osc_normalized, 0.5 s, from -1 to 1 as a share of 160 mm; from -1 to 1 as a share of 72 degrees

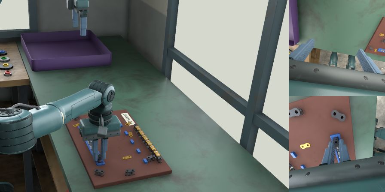R 429 -331 37, -1 0 -100, -100 1 1, 13. L 507 202 267, 0 0 -100, 0 -100 0, 110. Base. Camera 127 -1281 727, 38 82 -44, 92 -39 7

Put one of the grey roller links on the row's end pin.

[-0.002, -0.003, -0.019, 0.000, 0.000, 0.000, 1.00, 0.000, 0.000, 0.000, 0.000, 0.000, 0.000, -1.00, 0.000, 0.000, 0.000]
